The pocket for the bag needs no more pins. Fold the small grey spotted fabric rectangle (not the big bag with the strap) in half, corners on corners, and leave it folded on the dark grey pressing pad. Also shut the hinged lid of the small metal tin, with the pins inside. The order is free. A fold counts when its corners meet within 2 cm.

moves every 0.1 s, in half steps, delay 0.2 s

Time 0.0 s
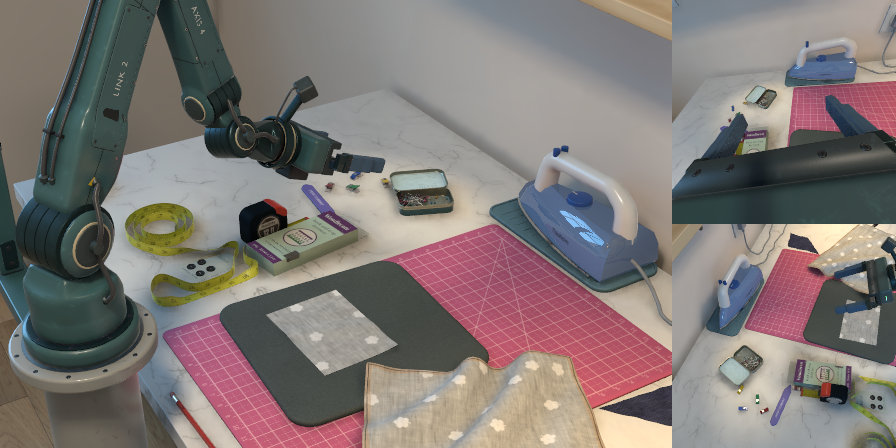C531 R501685610568542560566499425110

hold
R502502494506506508500
R502506486518518522493
R505512474531532541500
R505518466541542555489
R507522460549552563500
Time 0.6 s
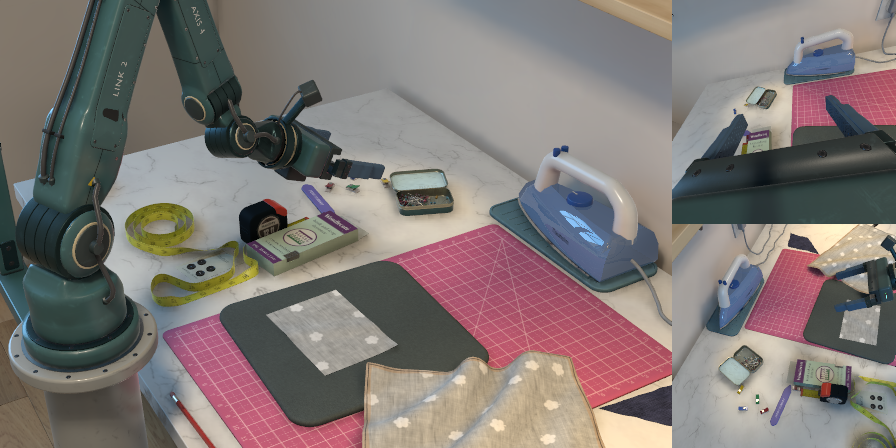C531 R502686608569545557557516419110

R505526460551558565485
R503528462553560565500
R503530464551562563496
R501532464549566561500
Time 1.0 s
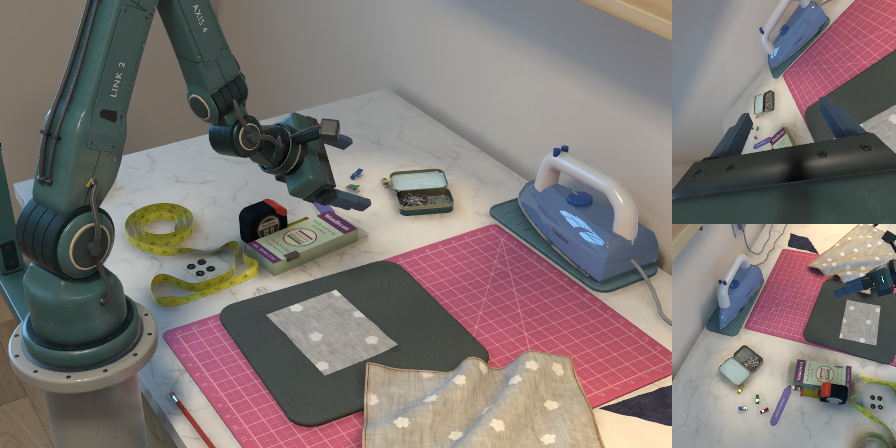C531 R503690601567555550516555418094

R499532466549568559495
R497534468549570557500
R497538468547572557496
R495540470545574555500
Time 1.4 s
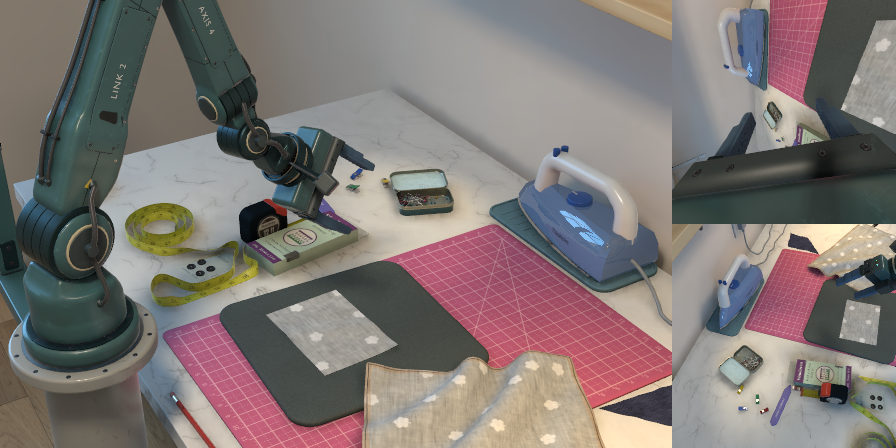C531 R503696594562566542456574448085

R493542472543576553500
R493542474543578551500
R491546474541582549500
R488546478539582547500
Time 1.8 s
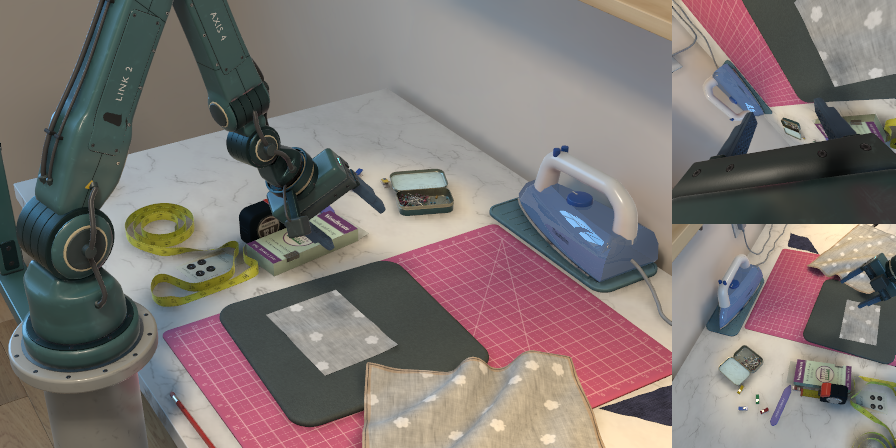C531 R502705587554578533416553511081

R488548480537584545500
R486552480535582543500
R484556480531578541500
R482556482523560531500
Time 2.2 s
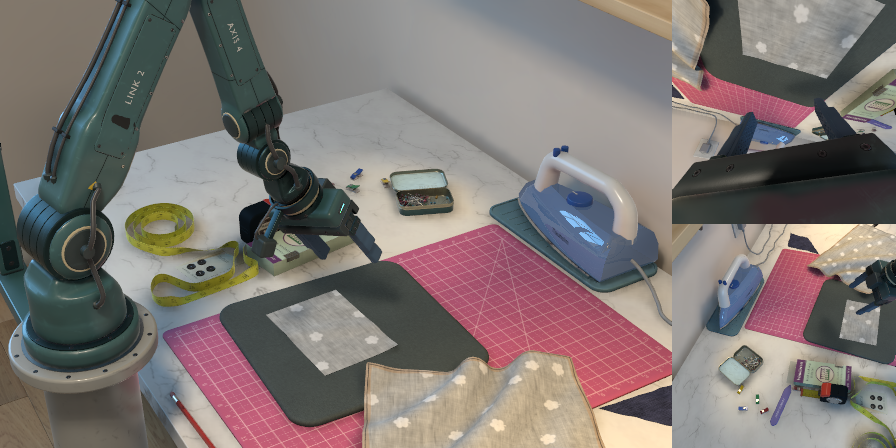C531 R500714584546585527424522561081

R484552486512536518500
R488538490504514506500
R496518496502504502500
hold
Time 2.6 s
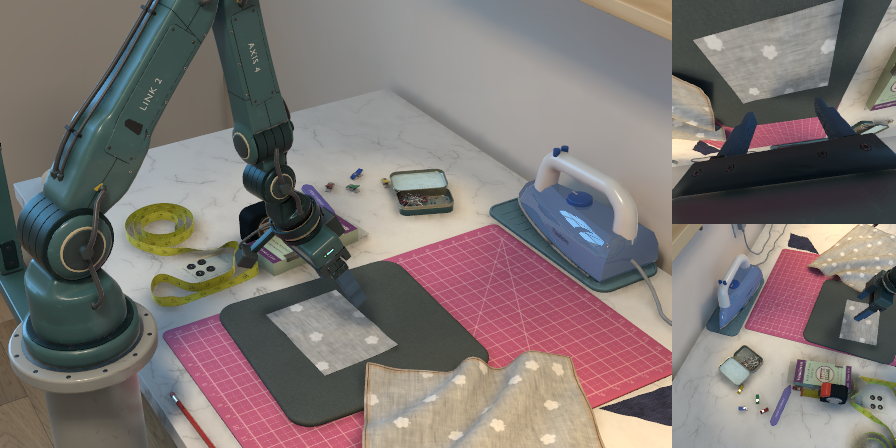C531 R496725580539589523449500586081

R500500500
hold
R498504500
R496520498498500502500
R492536496
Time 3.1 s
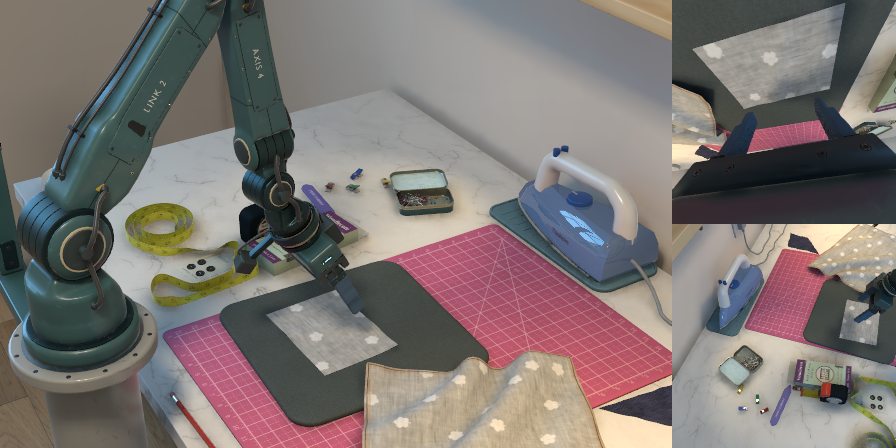C531 R496726580539589524449500586081

R490544494496498502500
R490542494496498504500
R492538496
R496532498
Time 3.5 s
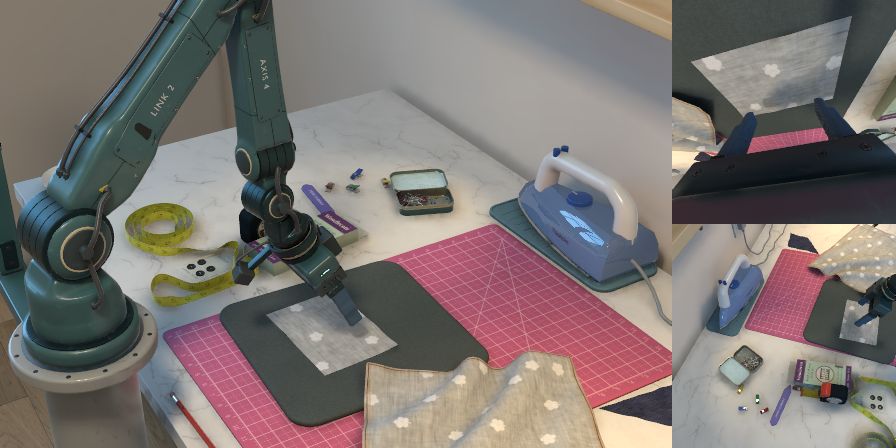C531 R495732579538590522448501586081

R498524498
R500518500
hold
hold
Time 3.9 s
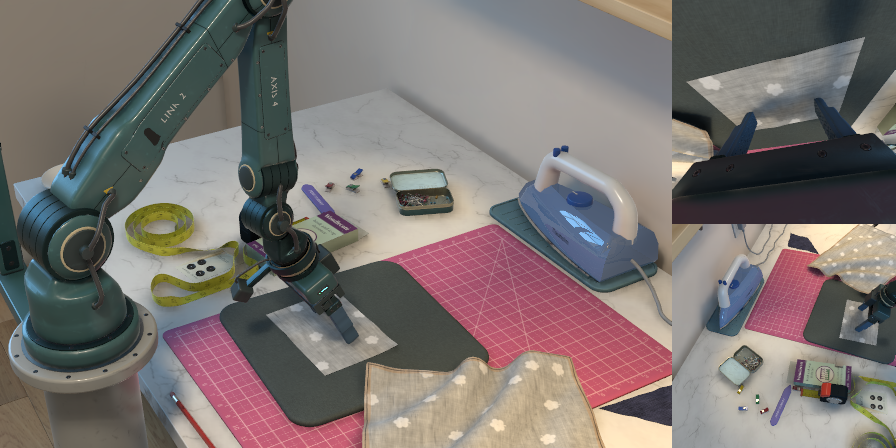C531 R494738579537591522448501586081

R500506500500500500490
R500506500500500498490
R500504500500500498490
R500504500502500496500
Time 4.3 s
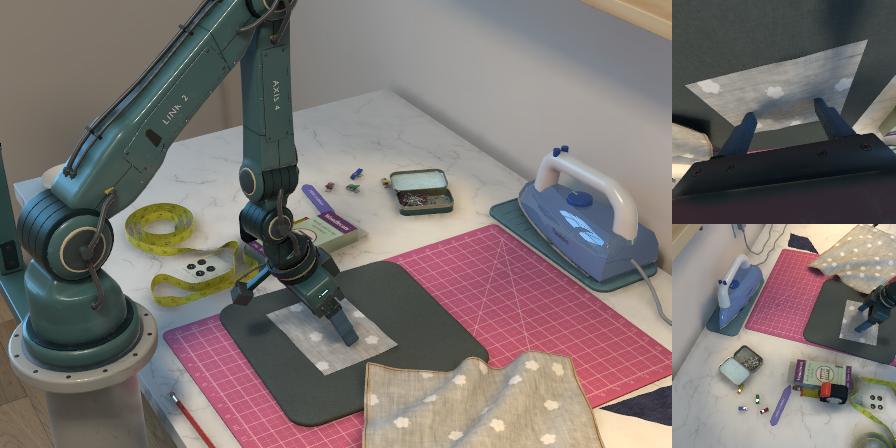C531 R494738579537590522448500586081

R500504498502500496490
R500504498502500494490
R500506498502500496490
R498506500502500496490
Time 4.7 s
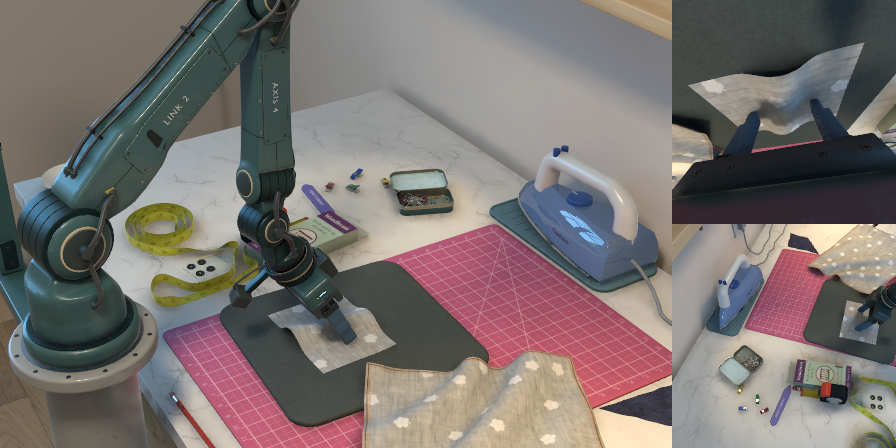C531 R494738579540589524448500586066

R498504498502500496490
R498504500502500496490
R500504498502500496490
R500500498500500498490
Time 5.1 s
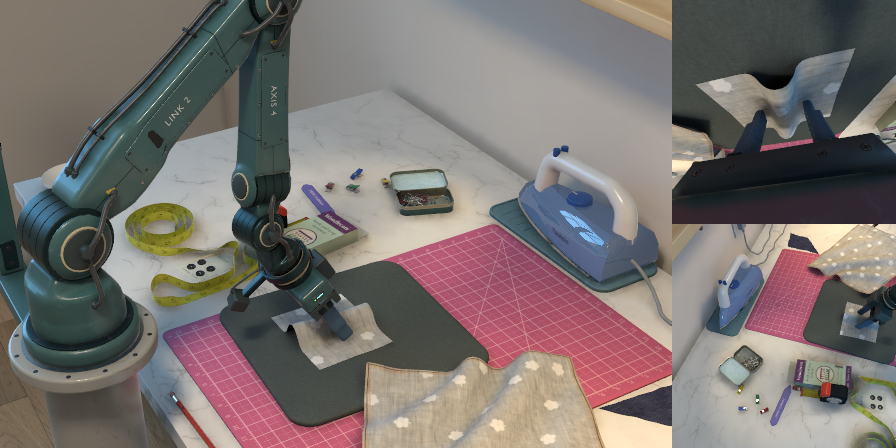C531 R494738579542587526448500586047

R500492500502502500490
R500468502512506508490
R502446506526510517490
R504440514542514523490
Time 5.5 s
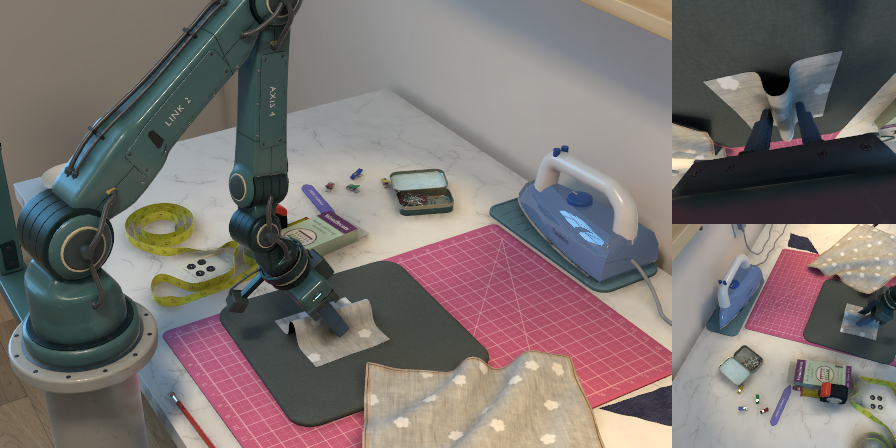C531 R494737579543586527449499586028

R508448522553516527490
R509460530561518527491
R511470536563516527494
R509482544565516525500
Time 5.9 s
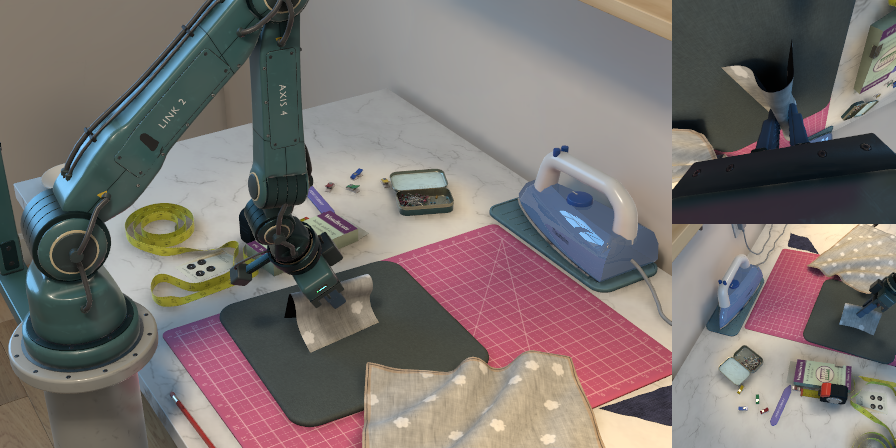C531 R495726583532580551462462584008

R509490546568516523500
R509498544562514521500
R509504536554512517500
R505504524534506511500
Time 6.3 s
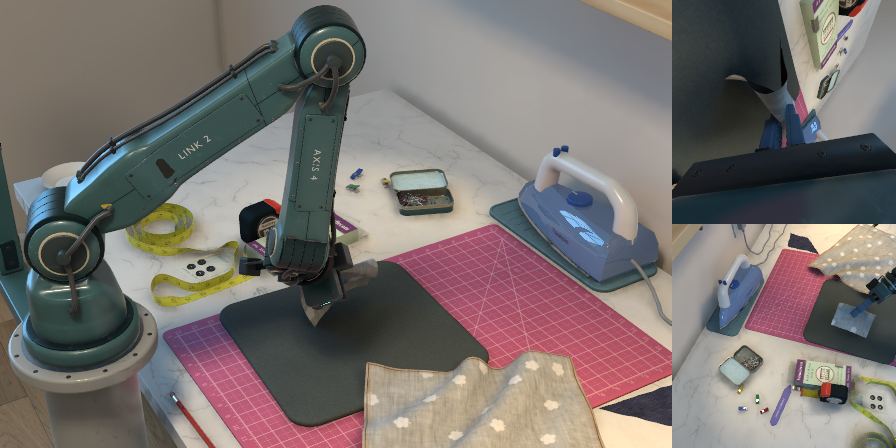C531 R497724591528557577480425563007

hold
hold
hold
hold
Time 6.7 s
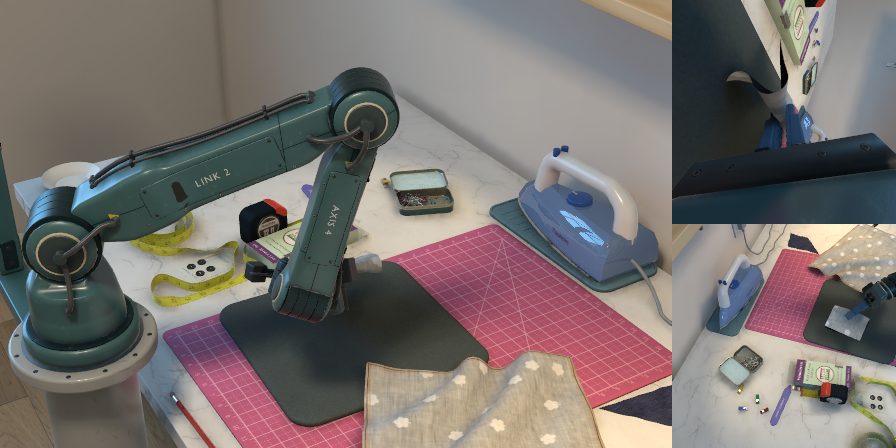C531 R497724594528547584486416552007

hold
R504504480502500500500
R509508460
R513518448498500498500
R513526452492500496500
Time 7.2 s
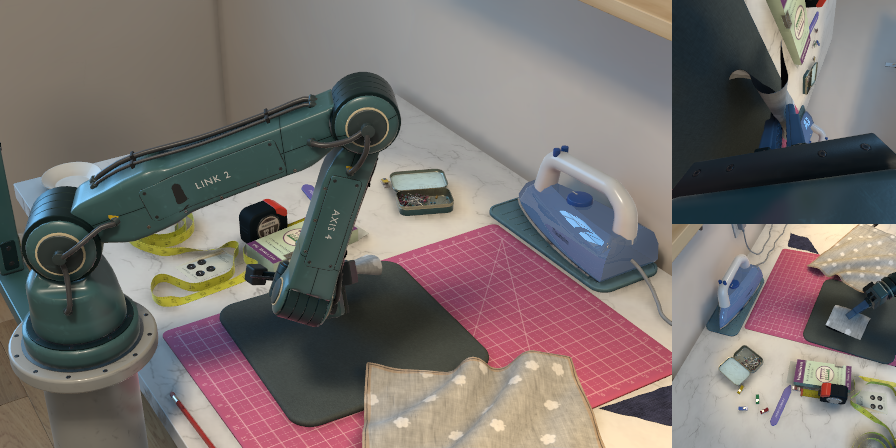C531 R498725590528546585486415551007

R513534456482500496500
R513536460474500493500
R511534464468500491500
R509532470462500489519
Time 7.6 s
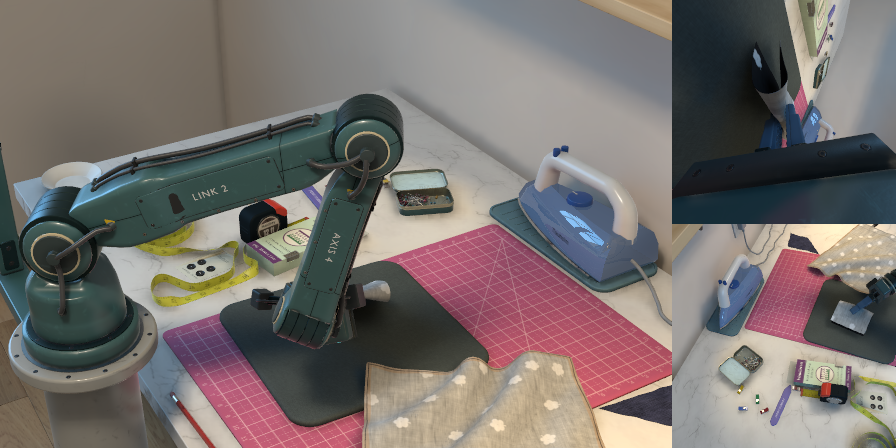C531 R500730583529551581483420557007

R504516478458500489500
R504502484456500489540
R504496484454502487540
R504496486452502487540
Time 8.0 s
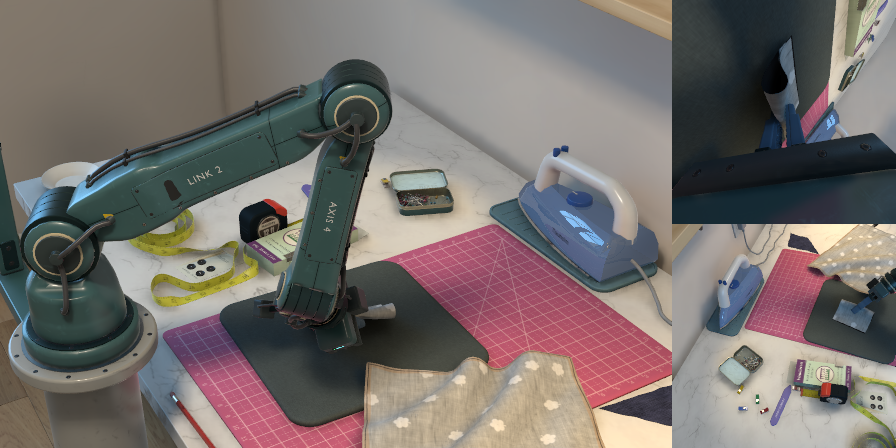C531 R502734577533570563477441578011

R504496484450500485540
R504496484450500485500
R504496484452500487500
R502494492454502487500
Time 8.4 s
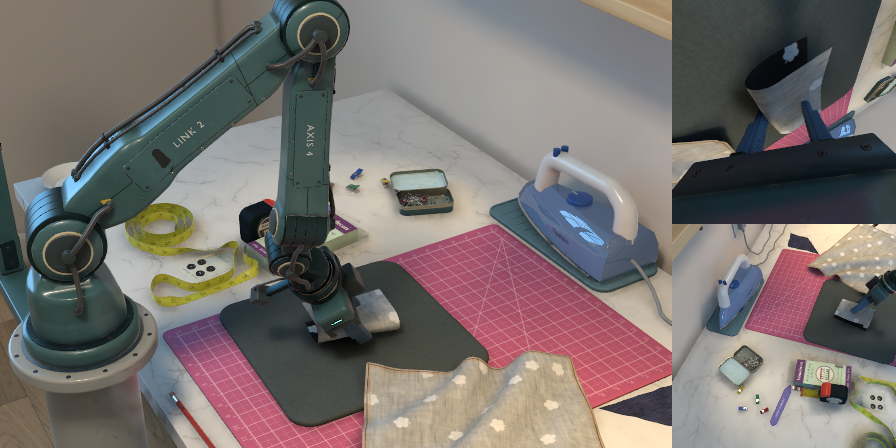C531 R503734574541583538473472592066

R502492496464502489500
R500494500480502494500
hold
hold
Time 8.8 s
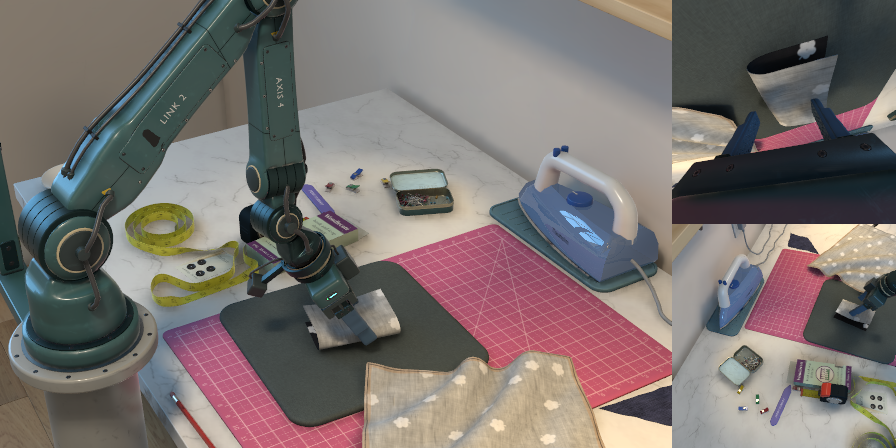C531 R503732572547586518472496596073

hold
R500490498504518508500
R500476496508540518500
R500468492513570528500
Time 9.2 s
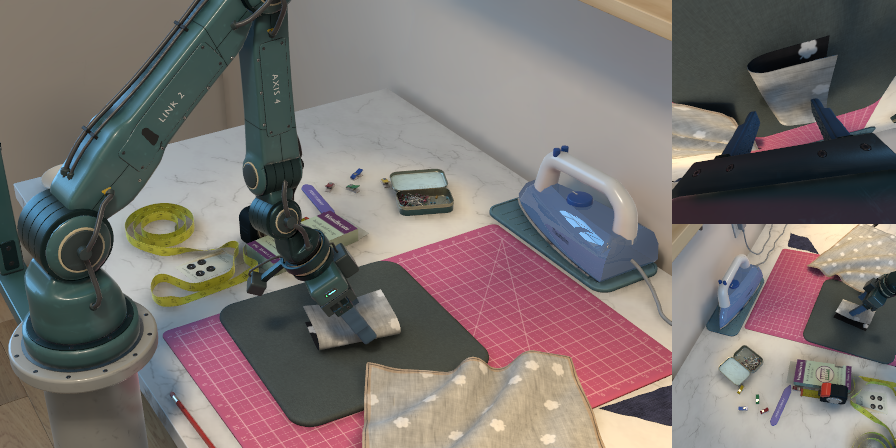C531 R503732572547587516476495597073

R498470488517592538500
R498478486521604544500
R498484486523608545500
R496494486521608544500
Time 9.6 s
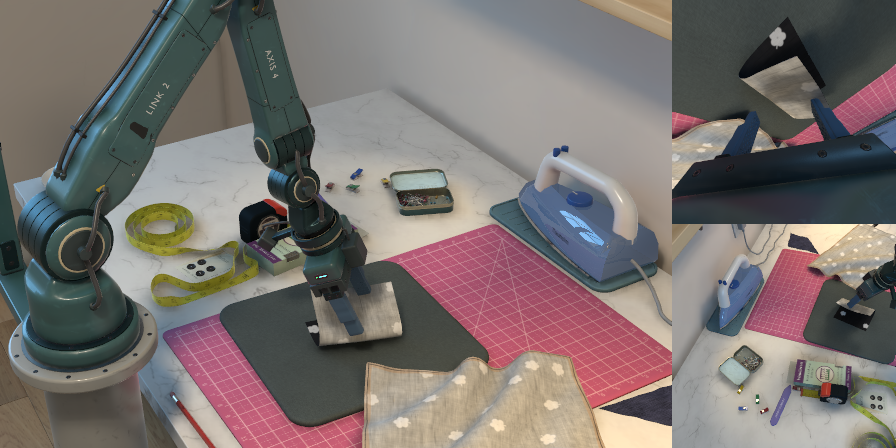C531 R503727571533594505525486596073

R498500488521606544500
R498508488519592540500
R498512490515576532500
R498510494508544518500
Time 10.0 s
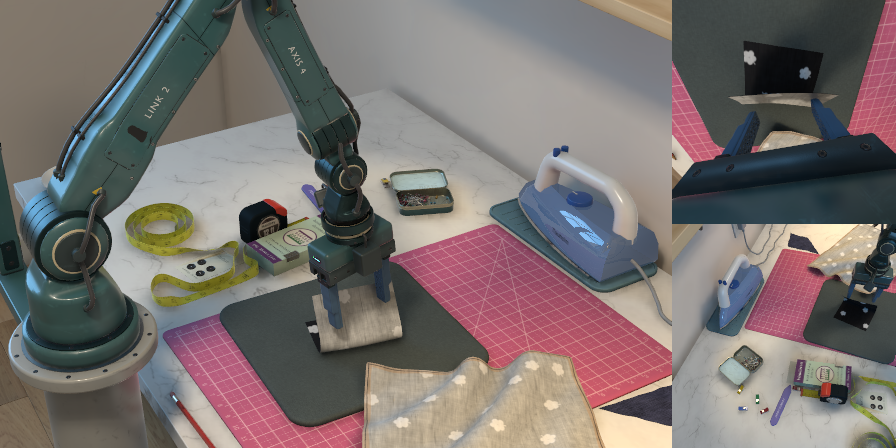C531 R503726568506600505585492551073

R500506498504518508500
R500500500
R500500500500500500500
hold
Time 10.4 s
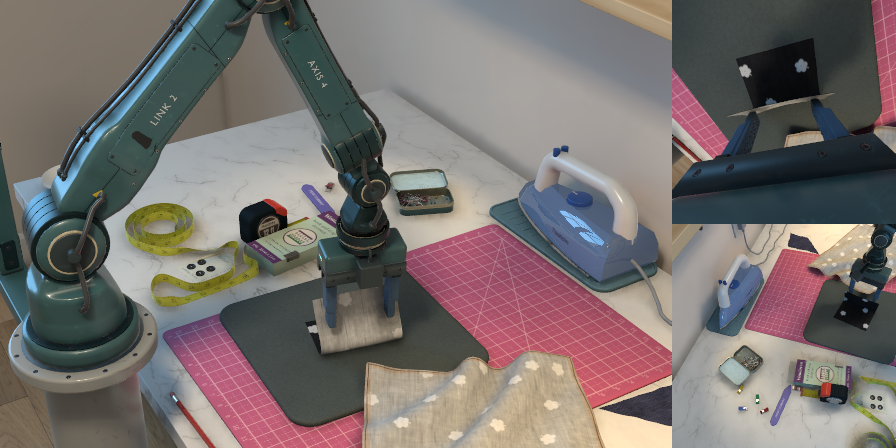C531 R503727567496599510597501526073

hold
R500518504500498498500
R498536506
R498544508
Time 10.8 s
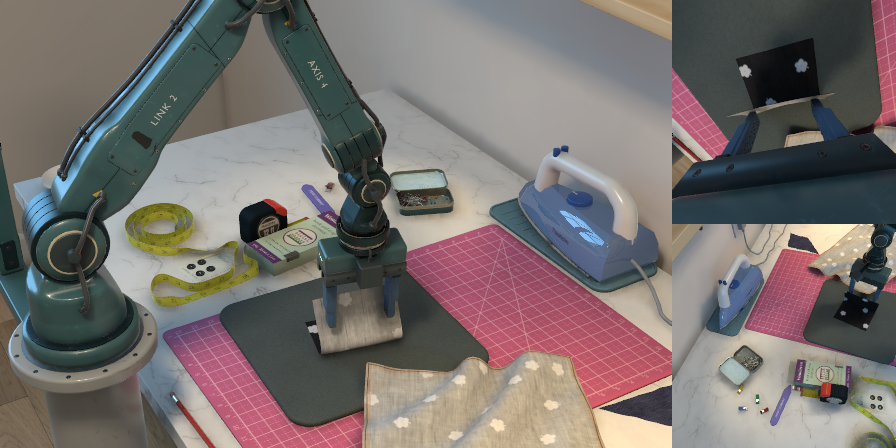C531 R503728567497599510596500527073

R500538506
R500522504
hold
hold
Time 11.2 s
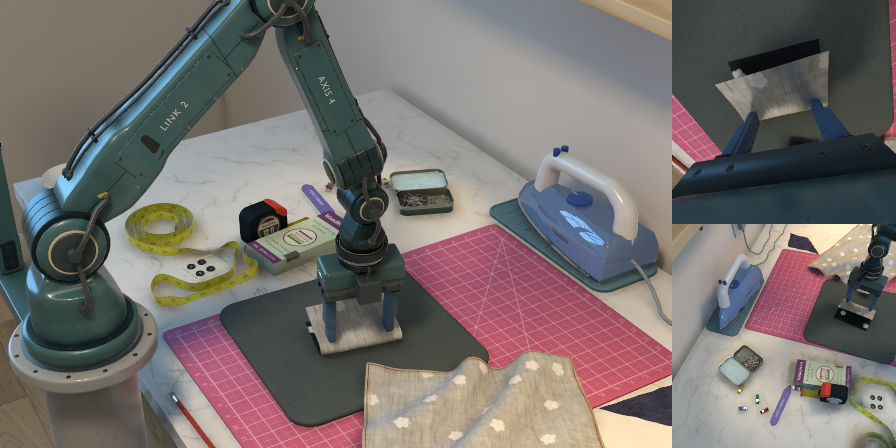C531 R502735568497599510596500527073

R500500500
hold
R500504504500502500500
R498510510500508500500
R496516514500510500500
R496518512
